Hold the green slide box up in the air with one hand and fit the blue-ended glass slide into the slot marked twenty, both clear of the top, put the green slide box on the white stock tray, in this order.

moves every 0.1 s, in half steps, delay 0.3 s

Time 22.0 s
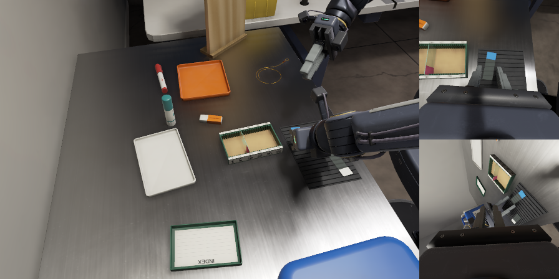C549 R553618399448549430541586530016e636532430 L553651379490577563599501514033e594549302

L502508500500500500488
hold
hold
hold
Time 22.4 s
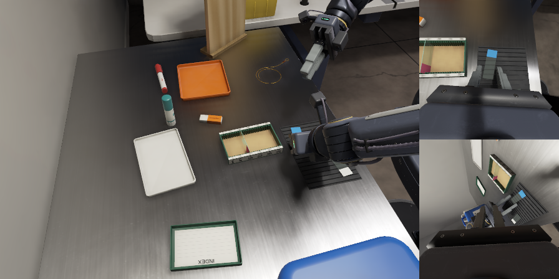C549 R553618399448549430541586530016e636532430 L553654378490576564599500514033e593550301

hold
L500504498
L500504498498500500497
hold
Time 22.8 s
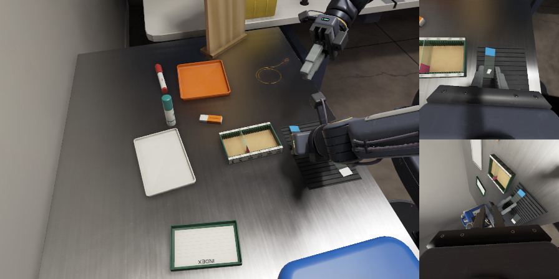C549 R553618399448549430541586530016e636532430 L553654379491576564599500514024e592551301

hold
L502496498
L502486498
L502470498500500502500
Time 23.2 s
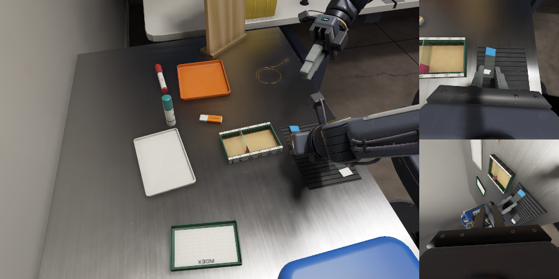C549 R553618399448549430541586530016e636532430 L553654379491576564599499514024e592551302

L502456498500498500500
L498450500502492494500
L496448502505488488500
L494458502509482482500
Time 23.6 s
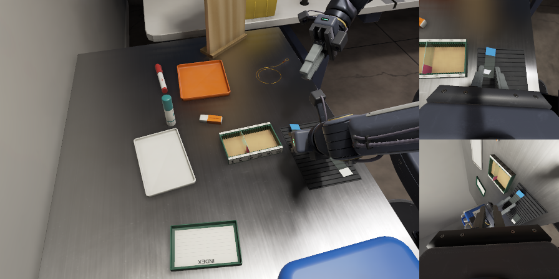C549 R553618399448549430541586530016e636532430 L553652379491577564599500514024e594549302

L490464503511478477500
L490474505511476475500
L490478505509476476500
R498506494 L490480505511474475500
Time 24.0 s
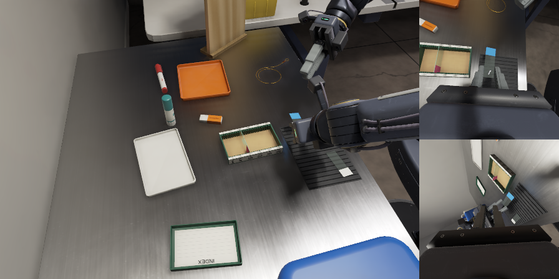C549 R553618399448549430541586530016e636532430 L552641379491575566597491523024e600544303

R493514488 L490480505511476475500
R487526479 L490480503511476475500
R483534473 L492482502509478478500
R482536471500500502500 L494484502509480482500
